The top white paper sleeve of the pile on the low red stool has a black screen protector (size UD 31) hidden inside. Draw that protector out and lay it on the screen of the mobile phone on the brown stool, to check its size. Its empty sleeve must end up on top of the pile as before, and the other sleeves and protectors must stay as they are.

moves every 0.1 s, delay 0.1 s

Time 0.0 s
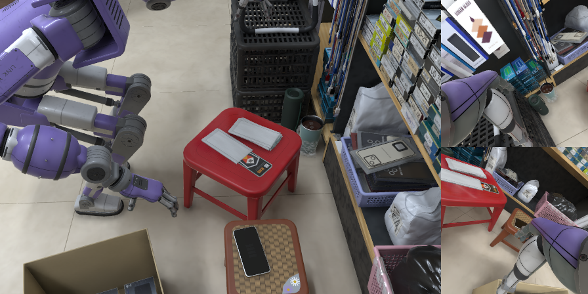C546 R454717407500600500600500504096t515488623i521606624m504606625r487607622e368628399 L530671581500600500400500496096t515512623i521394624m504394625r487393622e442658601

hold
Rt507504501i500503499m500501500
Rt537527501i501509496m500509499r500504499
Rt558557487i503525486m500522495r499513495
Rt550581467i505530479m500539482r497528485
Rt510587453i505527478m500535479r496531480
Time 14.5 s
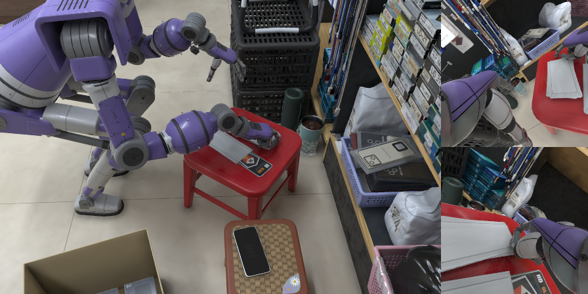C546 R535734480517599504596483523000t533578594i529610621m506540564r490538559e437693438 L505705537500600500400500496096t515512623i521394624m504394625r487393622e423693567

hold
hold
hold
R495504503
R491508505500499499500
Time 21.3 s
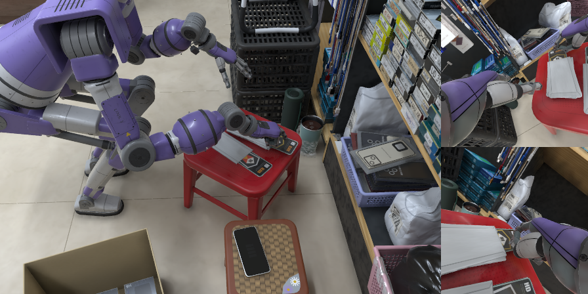C546 R540730477517599504596483524000t533578594i529609622m506540564r490538559e443691435 L505705537500600500400500496055t579432596i525365606m504359613r485370611e423693567

Lt488488493i501499499m500496496
Lt497503505i502503503m500522514r500508506
Lt493511513i503513511m500580515r503554518
Lt485517516i503518513m501605476r506595492
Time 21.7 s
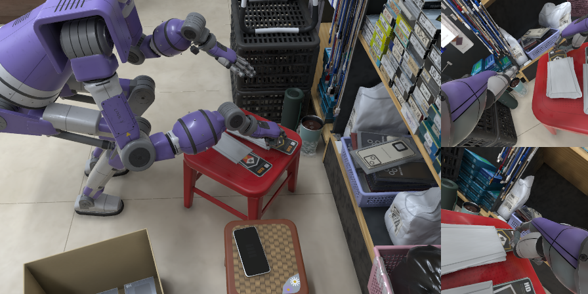C546 R540730477517599504596483524000t533578594i529609622m506540564r490538559e443691435 L505705537500600500400500496025t558399577i527362604m504355610r483362605e423693567

Lt476519514i501523513m501578441r506586451
Lt481510505i500515507r503544440
Lt490508503i500507502
Lt498502499i500504500m500499494
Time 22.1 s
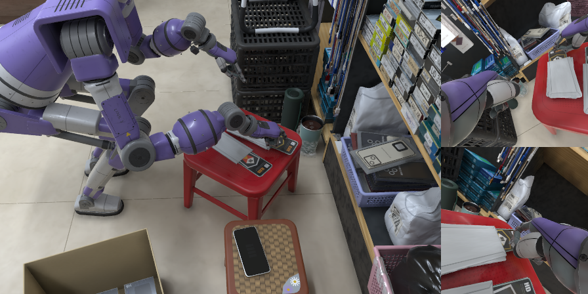C546 R540730477517599504596483524000t533578594i529609622m506540564r490538559e443691435 L505705537500600500400500496000t535419595i528391623m505460570r490463571e423693567

Lt500502500i501497498r500500496
R502499502499496500500 L499508492500504498500
R506497504497489501500 L498523478499511495500i501494497
R508495506496485501500 L497533468499516493500
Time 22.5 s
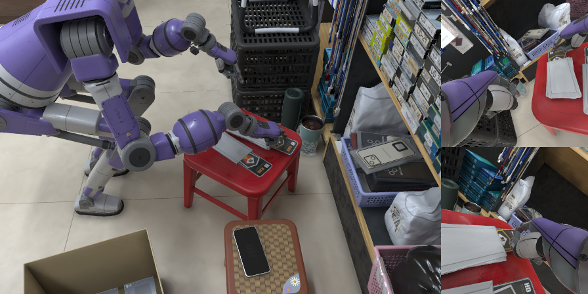C546 R541730477517599504595483526000t533578594i529609622m506540564r490538559e443691434 L505706536501600500400501499000t533421595i528395624m505460564r490462559e422693567

R509494507496483501500 L497536465498517492500i500496497
R509495507496483501500 L496537465498518492500i500496497
R509495506496483501500 L496537466498518492500i500496497
R508495507496483501500 L497534473498514493500t499500500i501496497
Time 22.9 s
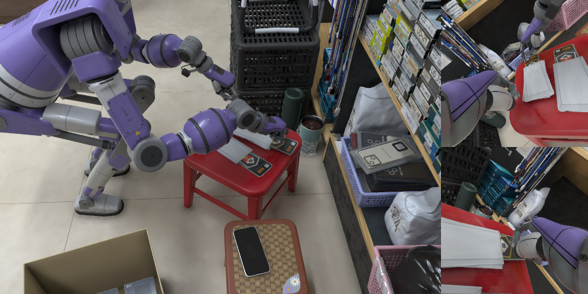C546 R545728480514599500585487551000t533578594i529609622m506540564r490538559e455685428 L504723520512599497404513526000t533422595i528394624m505460564r490462558e414692569

R509495506496483501500 L498530486i501496497
R509495506496483501500 L499522496499502499500i501496497
R509494506496483501500 L500516499
R508494507496483501500 L501509500
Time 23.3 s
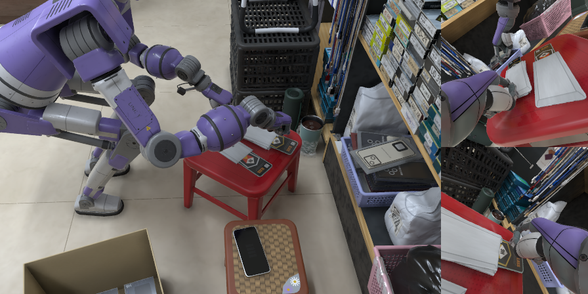C546 R548726482514599498571492570000t533578594i529609622m506540564r490538559e463680427 L504734514516599494408517535000t532422595i528394624m505460564r490462558e412692569

R509494507496483501500 Li500496497
R507496506497487501500 Li500496497
R503498503498493500500 Li501496496
Li501495495
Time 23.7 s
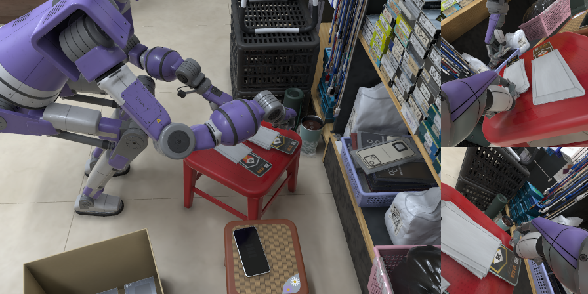C546 R552724485513599495553497584000t533578594i529609622m506540564r490538559e471675429 L504736514517598494408518535000t532422595i528393624m505460564r490462558e412692569

L500501500i500499497
Li500498497
Li500501501
Rt500498503i499500500 Li500503502
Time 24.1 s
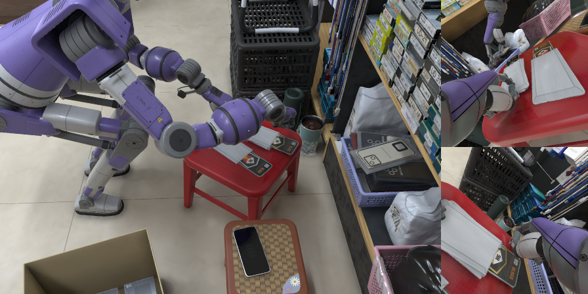C546 R552724485514599495552498586000t533578594i529609622m506540564r490538559e471675429 L504736514516598494408518535000t532422595i529389619m505460564r490462558e412692569

Rt499485516i496500501m500500502
Rt493456530i491498501m500501505r500500502 Li500501501
Rt487430528i489496502m501501506r500501505 Li500499501
Rt486433514m501502507r500502506
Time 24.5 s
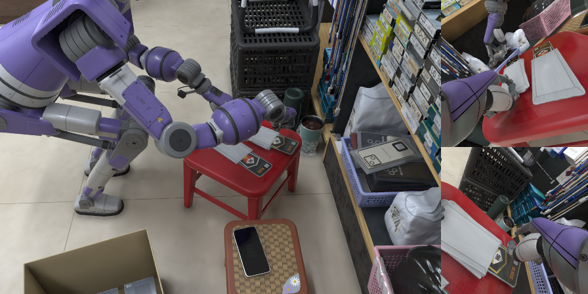C546 R552724485514599495552498585009t530551618i522608623m506541567r490538560e471675429 L504736514516598494408518535000t532422595i529391621m505460564r490462558e412692569

Rt488450499i495498501
Rm500502504r500501503
hold
hold
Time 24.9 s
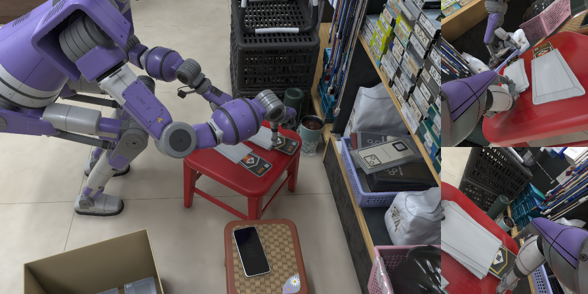C546 R552724485514599495552498585069t516490624i515604624m507543574r490540566e471675429 L504736514516598494408518535000t532422595i529390622m505460564r490462558e412692569

hold
Li500501500
Li500501499
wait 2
R500512500500499501500t500501500i500499500
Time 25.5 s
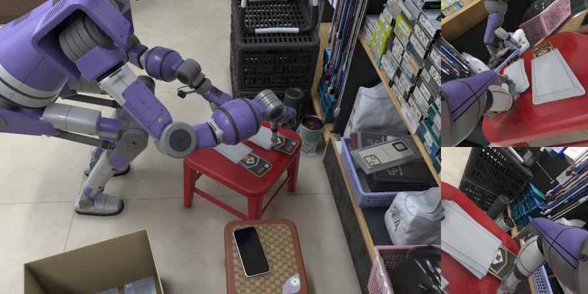C546 R552724485514599495552498585071t515488623i515604624m506543574r490540566e471675429 L504736514516598494408518535000t532422595i529390621m505460564r490462558e412692569

R501522500t500504501i500495501
R500517501t500506501 Li499501501
Rt500509502i500497501m500500499r500500499
Rt500503501i500504499m499500500r499500500
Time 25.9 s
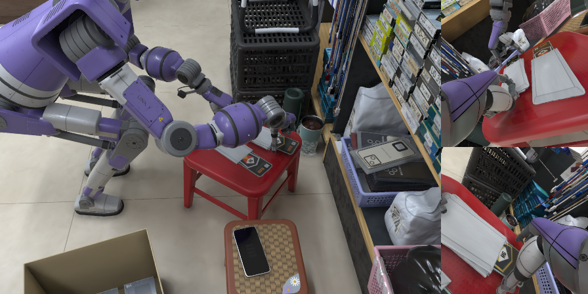C546 R552730485513599495551498586063t515492624i515596627m506543574r490540566e471675431 L504736514516598494408517535000t532422595i529390621m505460564r490462558e412692568

R500500499t500505501i500502500
Rt500510501i500493501m500500497r500501498
Rt500517501i500485502r500500497
R501504500t500495499i500504499m501500501r500500501
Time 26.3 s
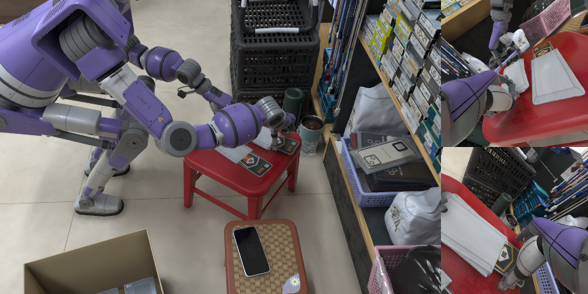C546 R552730485513599495551498586051t515502626i515593627m506544572r490541565e471676431 L504736514516598494408518535000t532422595i528391621m505460564r490462558e412692569

R501508500r500500502 Li501500500
R500510500
R500509500
R500506500
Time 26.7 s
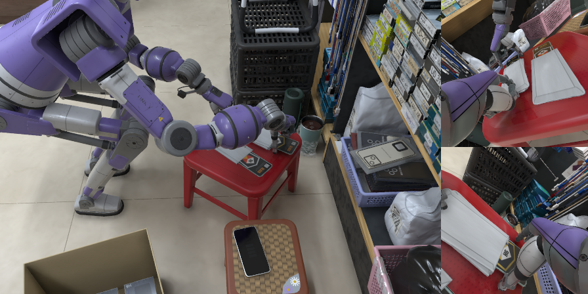C546 R552733485513599495551498586060t515496625i515599626m507543574r490540566e471676432 L504736514516598494408518535000t532422595i529390621m505460564r490462558e412692569

hold
hold
hold
Rt500505500i500496500
Rt500511500i500490500
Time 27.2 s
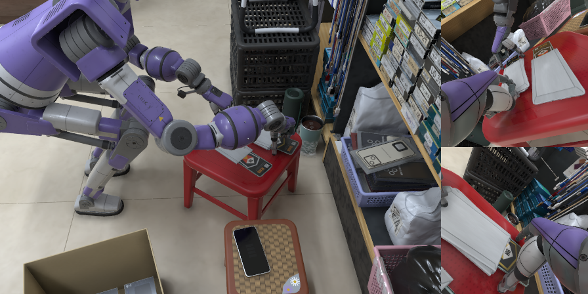C546 R552734485513599494551498586062t515495625i515599626m507543574r490541566e471676432 L504736514516598494408518535000t532422595i529390621m505460564r490462558e412692569

Rt500512500i500490500
R500501500501499499500t500513500i500491499
Rt500513500i499491499 Li499500501
Rt501503500i499500500
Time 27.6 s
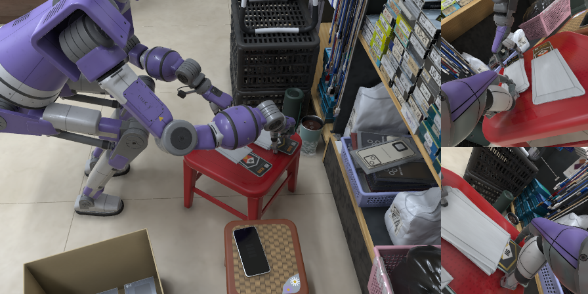C546 R552734485513599494551498586048t515503624i515588626m507543574r490541566e471676432 L504736514516598494408518535000t532422595i529390621m505460564r490462558e412692568

Rt501506501i500497501m500500498r500500498
Rm500500497r500500497
Rt501507500i501495500m500500497
Rm500500497r500500497 Li501499499
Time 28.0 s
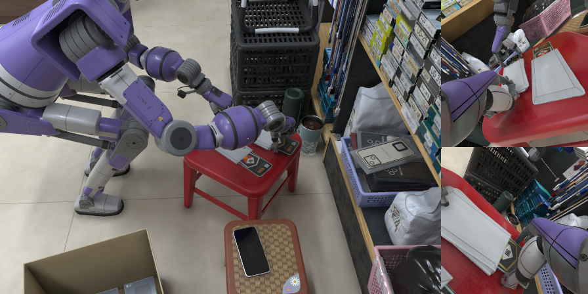C546 R552734485513599495550498586046t514504624i515586626m507544573r490541564e471676432 L504736514517598494408518535000t532422595i528390622m505460564r490462558e412692568

Rm500500497r500500497
Rm500500497 Li501500499
Rt501508501r500501498 Li500501500
hold
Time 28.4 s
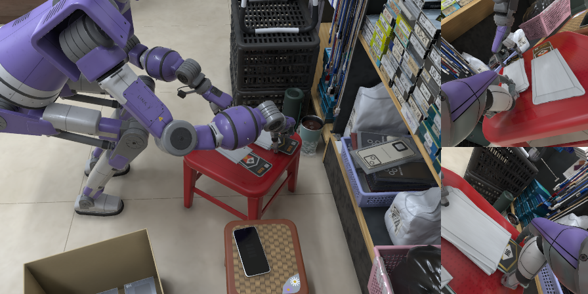C546 R552734485513599495550498586045t514504624i515585626m507544568r490541560e471676432 L504736514516598494408518535000t532422595i529389621m505460564r490462558e412692569

R500501500499500501500
R502498500497500502500 Li500501500
R506497498497500502500i500496500m500500499
R511497495
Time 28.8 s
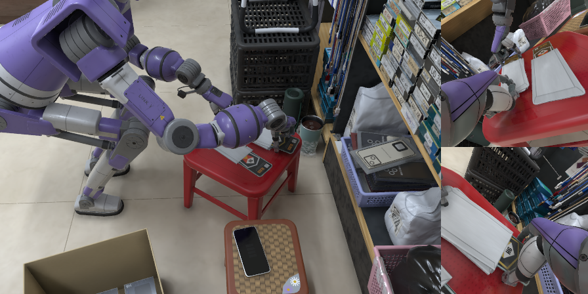C546 R553733485511599492550501586041t515508625i515584626m507544568r490542560e472675432 L504736514516598494408518535000t532422595i529390621m505460564r490462558e412692568

R513499492
R514499491i500496500 Li500501501
R511500493i500496500
Rt499504499i500496500
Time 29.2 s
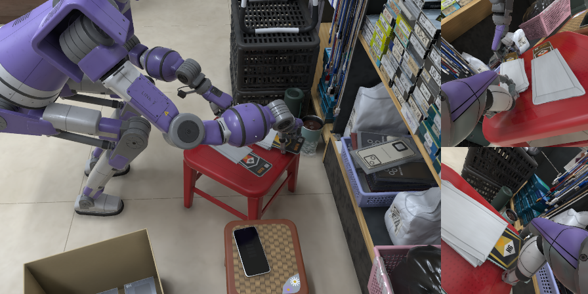C546 R558733481511599491550502586038t515510625i515582626m507544567r490542560e476672434 L504736514516598494408518535000t532422595i529390621m505460564r490462558e412692568

Rt499505499
R501499500t499505500i500496500
Rt501506500i500496500
Rt501506500i500496500
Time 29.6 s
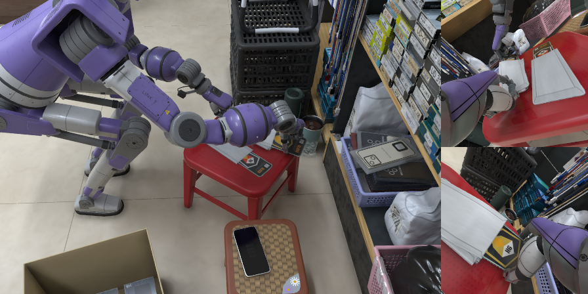C546 R559733481511599491550502586031t514515624i515578626m507544567r490542560e477672435 L504736514517598494408518535000t532422595i529390622m505460564r490462558e412692569

Li499501500
Ri500497500m500500501r500500501
Rm500500502r500499502
Rm500500503
